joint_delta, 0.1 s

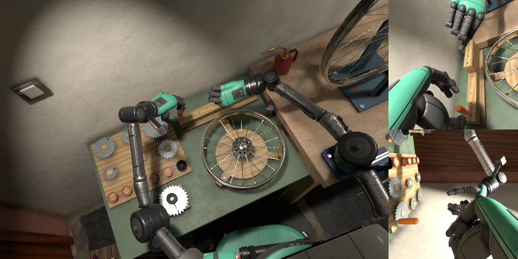R joints 91 1 -103 34 -4 54 37, 635 148 261, 52 64 -57, -61 74 28, 0, tips 21 44 80, 17 48 124, 6 44 75, -10 40 66, -23 39 60. L joints 55 39 -18 75 73 -86 -34, 592 291 256, 4 -10 -99, -69 72 -10, 39, tips 15 -20 124, 24 -74 125, 6 -74 125, -10 -40 66, -22 -39 59. Torso joints 332. Base. Camera 113 176 1181, 40 5 -91, -12 -99 -11

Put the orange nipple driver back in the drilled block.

done
